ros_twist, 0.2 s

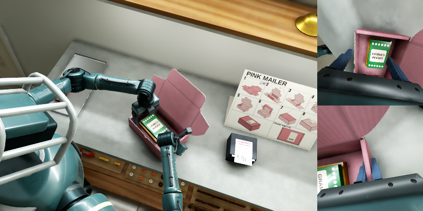R 562 -112 38, 50 0 -87, 1 -100 0, 10. L 502 64 122, 1 1 -100, 100 -9 1, 91. Base. Camera 70 -401 1186, 41 37 -84, 75 -66 7

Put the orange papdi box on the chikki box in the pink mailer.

right_twist: {linear: {x: 0.000, y: 0.000, z: 0.000}, angular: {x: 0.00, y: 0.00, z: 0.00}}
right_gripper: {position: 0.009}
left_twist: {linear: {x: -0.200, y: 0.179, z: 0.004}, angular: {x: 0.01, y: 0.01, z: -0.49}}
left_gripper: {position: 0.091}
cmd_vel: {linear: {x: 0.000, y: 0.000}, angular: {z: 0.00}}
